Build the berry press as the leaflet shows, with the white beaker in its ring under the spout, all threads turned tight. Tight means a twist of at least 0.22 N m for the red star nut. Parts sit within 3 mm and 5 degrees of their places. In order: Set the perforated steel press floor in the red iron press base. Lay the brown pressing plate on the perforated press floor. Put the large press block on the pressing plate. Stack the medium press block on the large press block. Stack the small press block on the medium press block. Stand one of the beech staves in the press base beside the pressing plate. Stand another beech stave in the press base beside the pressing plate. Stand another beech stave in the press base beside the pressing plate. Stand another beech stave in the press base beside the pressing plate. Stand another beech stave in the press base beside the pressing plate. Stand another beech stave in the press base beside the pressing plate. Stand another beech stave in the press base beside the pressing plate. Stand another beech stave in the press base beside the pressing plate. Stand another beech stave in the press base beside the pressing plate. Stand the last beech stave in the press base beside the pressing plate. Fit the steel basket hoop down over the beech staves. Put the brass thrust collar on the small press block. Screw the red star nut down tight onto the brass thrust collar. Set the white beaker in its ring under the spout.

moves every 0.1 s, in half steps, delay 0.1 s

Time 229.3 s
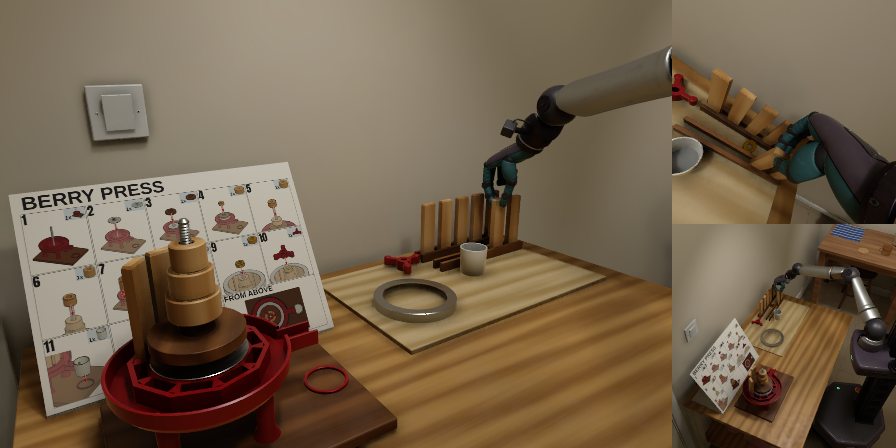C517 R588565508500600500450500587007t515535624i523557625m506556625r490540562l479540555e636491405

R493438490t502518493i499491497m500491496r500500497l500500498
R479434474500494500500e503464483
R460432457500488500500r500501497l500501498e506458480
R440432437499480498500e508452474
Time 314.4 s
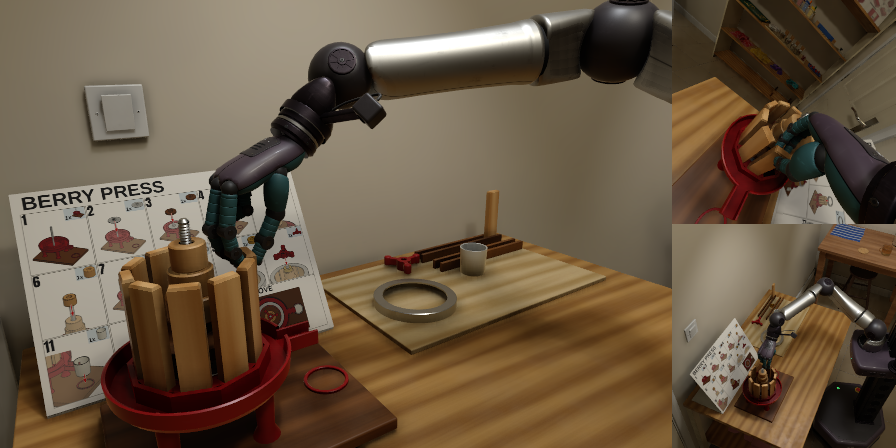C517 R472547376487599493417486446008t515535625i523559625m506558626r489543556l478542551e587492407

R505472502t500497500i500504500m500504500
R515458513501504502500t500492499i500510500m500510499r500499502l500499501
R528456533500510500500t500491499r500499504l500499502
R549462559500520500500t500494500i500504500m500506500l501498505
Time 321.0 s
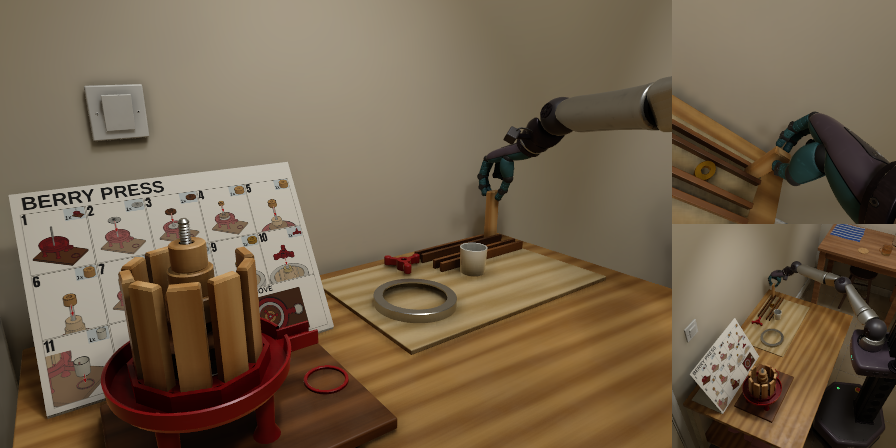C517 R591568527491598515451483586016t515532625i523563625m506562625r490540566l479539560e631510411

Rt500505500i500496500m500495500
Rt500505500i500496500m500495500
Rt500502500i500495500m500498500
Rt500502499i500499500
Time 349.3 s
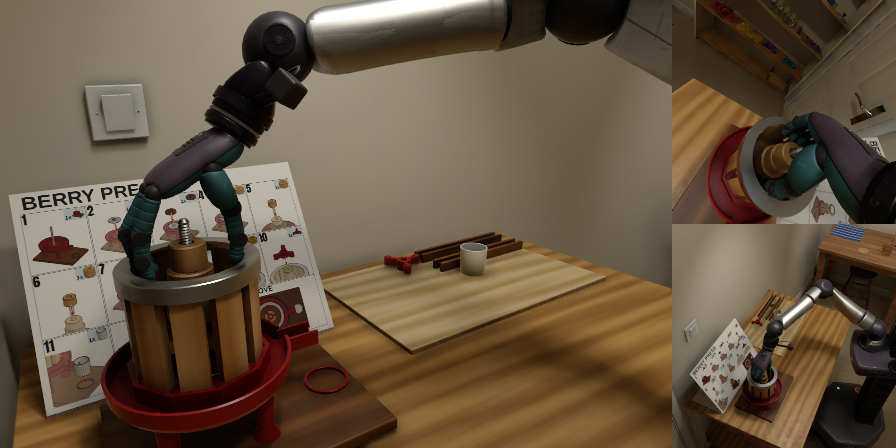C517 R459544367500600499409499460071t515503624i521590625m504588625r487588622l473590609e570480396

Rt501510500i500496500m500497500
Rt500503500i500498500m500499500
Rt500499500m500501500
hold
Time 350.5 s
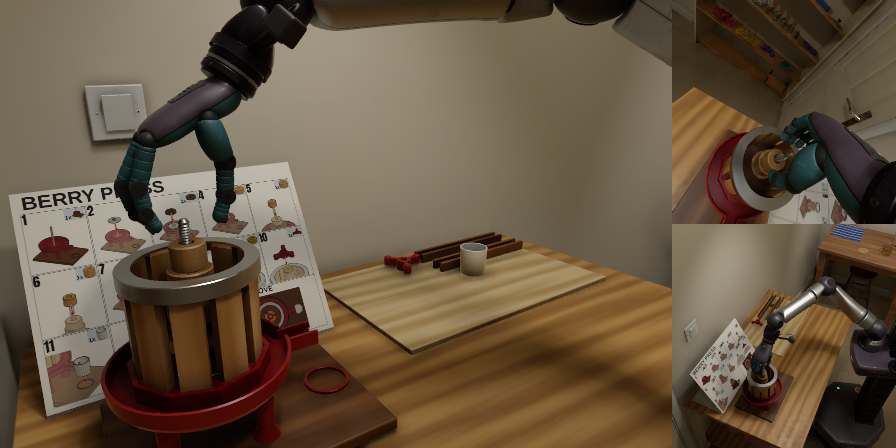C517 R460528368500600498408500460054t515513624i521581625m504582625r487583622l473585609e572474393

R528470531497520499500
R541486547497532499500
R550496556496540500500
R556502565496544500500
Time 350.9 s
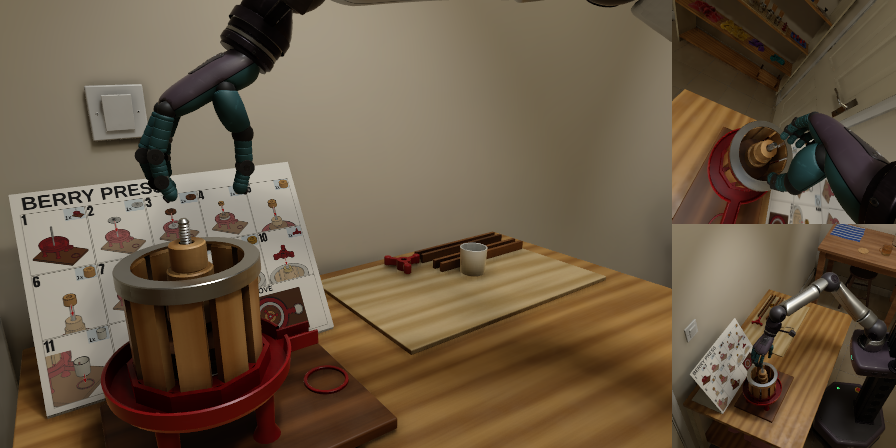C517 R466526374500600497403500476056t515512624i521582625m504582625r487583622l473585609e580468393

R558508568496546500500
R562512573495546498500
R563516575496546500500e559464484
R565518576496546500500e555466481
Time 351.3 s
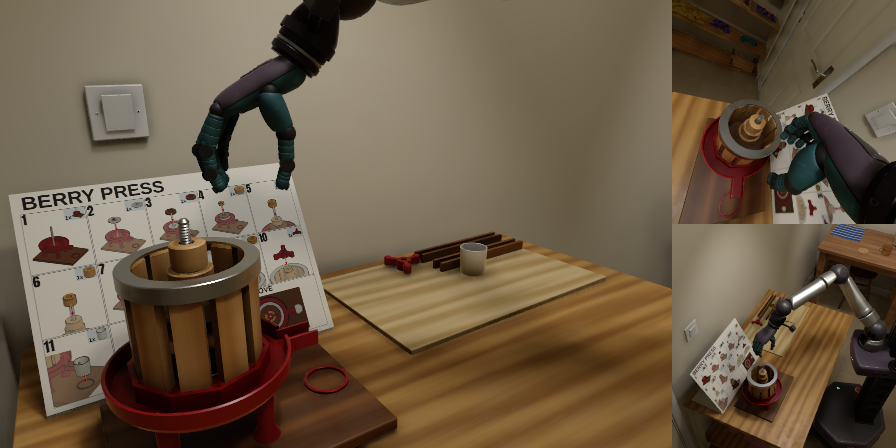C517 R477528389499600493400499507056t515512624i521582625m504582625r487583622l473585609e592461391

R565520576496546500500e549466477
R565520576496546500500e543464474
R566522577496546500500e536466473
R566524577498546501500e531468471
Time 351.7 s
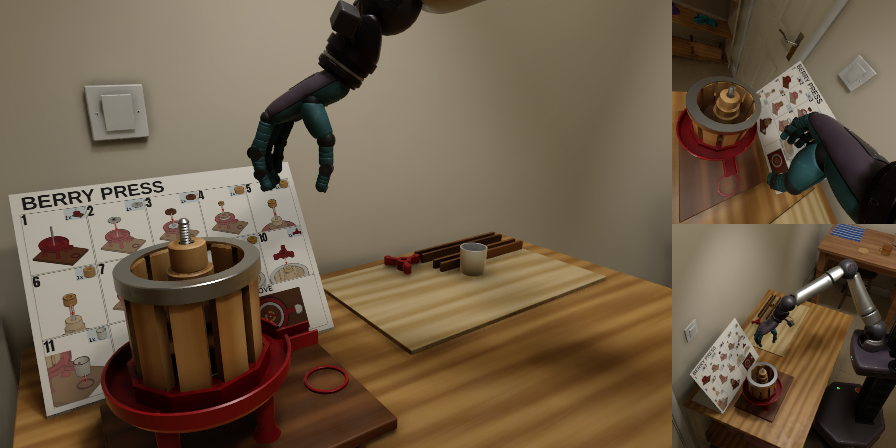C517 R489532402497600491406500535056t515512624i521582625m504582625r487583622l473585609e600455386

R567526579498546501500
R568526577496546502500
R569526578496548502500
R569528578496548502500
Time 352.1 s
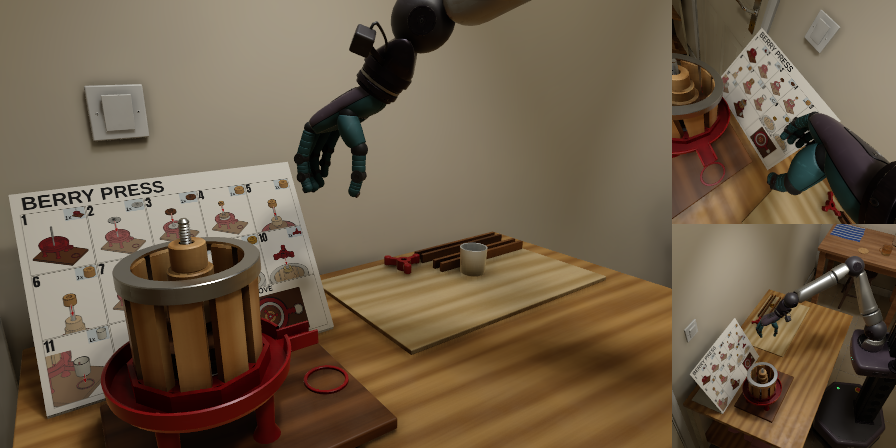C517 R499536414493599490418500558056t515512624i521582625m504582625r487583622l473585609e604450381

R567528579498546501500
R567528579499546503500e496488482
R569530578499546503500e492492486
R570530580497546503500
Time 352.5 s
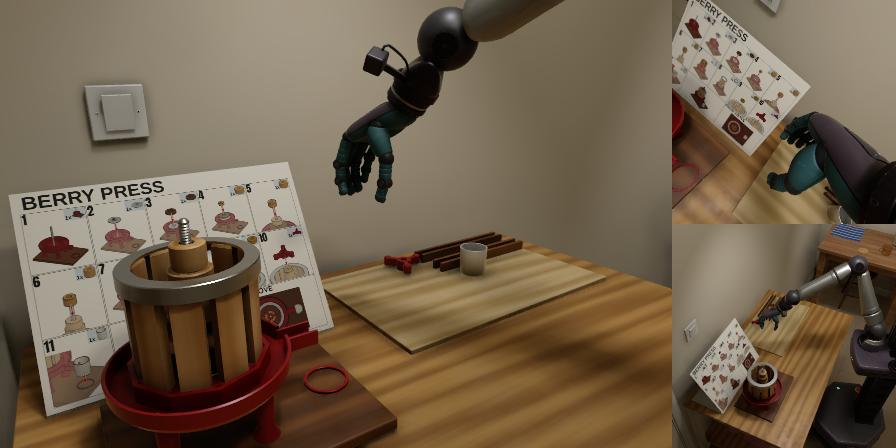C517 R511542429489599491438500578056t515512624i521582625m504582625r487583622l473585609e604447377

R569532578497546503500
R569532578499546503500
R569532578499546503500
R569532578499546503500
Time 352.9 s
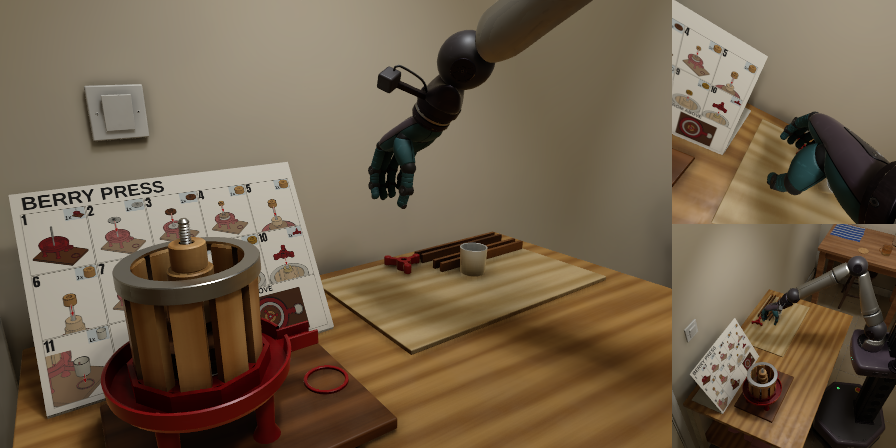C517 R522548443485599493462501593056t515512624i521582625m504582625r487583622l473585609e600447376

R569532578499548503500
R569534578500548504500e466514513
R568534577502546504500e468520517
R568534577502546504500
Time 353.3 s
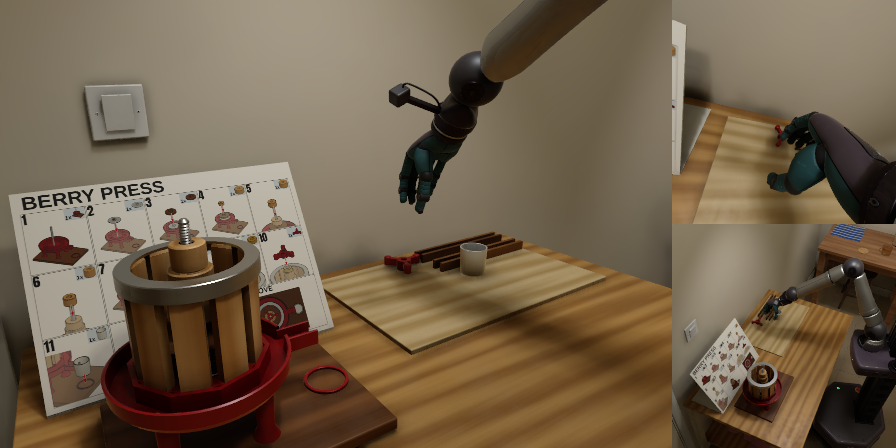C517 R536555459481598498494501600056t515512624i521582625m504582625r487583622l473585609e595449378

R568536577501546502500
R566536577501548502500
R565536576502548504500
R565536576502546504500
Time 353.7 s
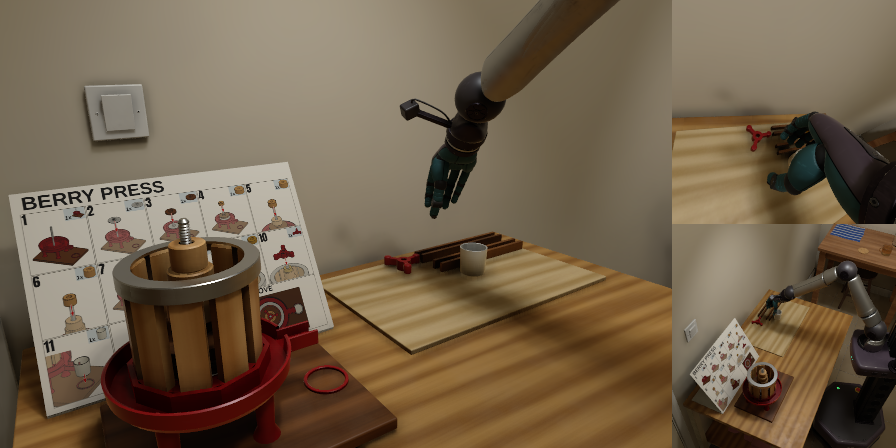C517 R546561472479598503519501598056t515512624i521582625m504582625r487583622l473585609e589454383

R565536574502546504500e479544540
R565538574502546504500
R565540574502548504500
R564540572503546503500
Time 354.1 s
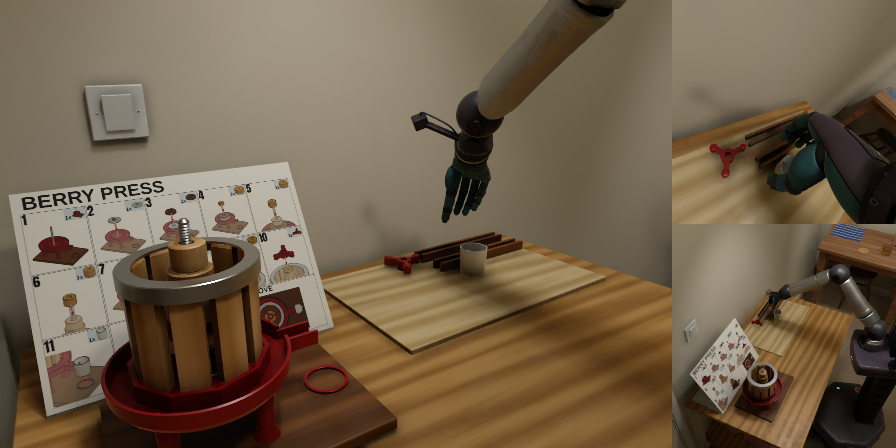C517 R557568485478597509546502589056t515512624i521582625m504582625r487583622l473585609e586463391

R561540571503546503500
R560540567503546503500
R557540566503548503500
R555542563503546503500e495582546
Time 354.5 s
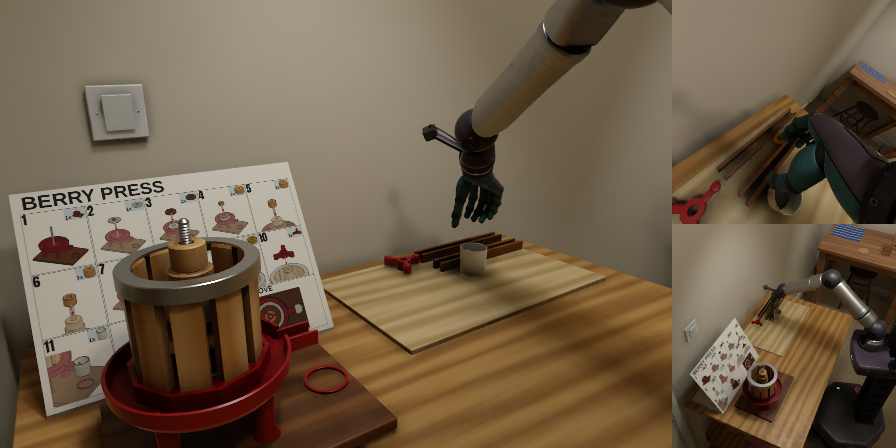C517 R569576500481597518572502569056t515512624i521582625m504582625r487583622l473585609e583475398

R548542557503544501500e498586543
R541538547503538501500e499580536
R532532536503530501500e497570528
R524528524503518501500e501554522
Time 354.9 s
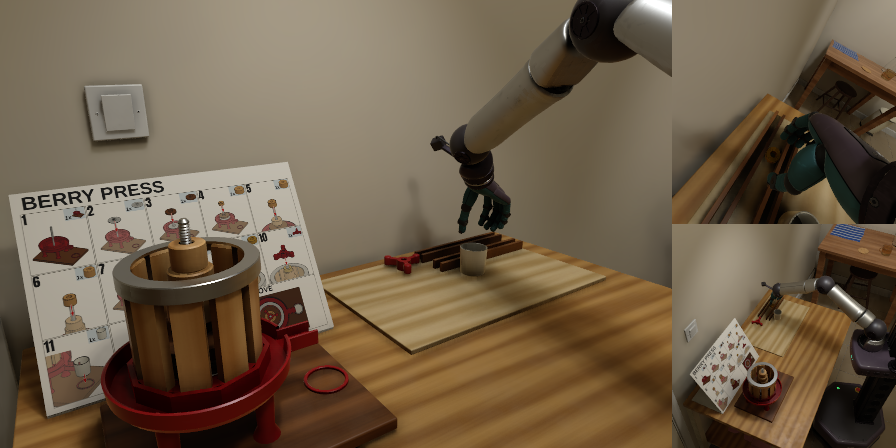C517 R576582508484596522585502553056t515512624i521582625m504582625r487583622l473585609e583488405

R516524517
R510516507
R503506503
hold
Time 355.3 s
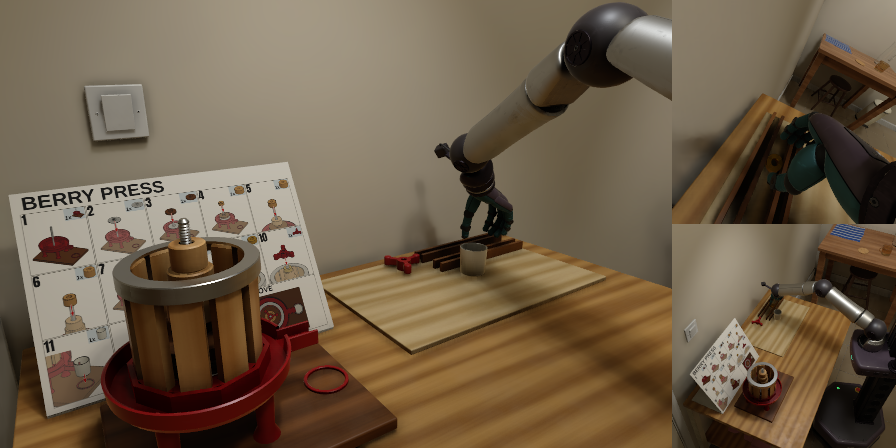C517 R578586510485596523587502550056t515512624i521582625m504582625r487583622l473585609e584493407

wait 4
R498498496
R497498495
hold
hold
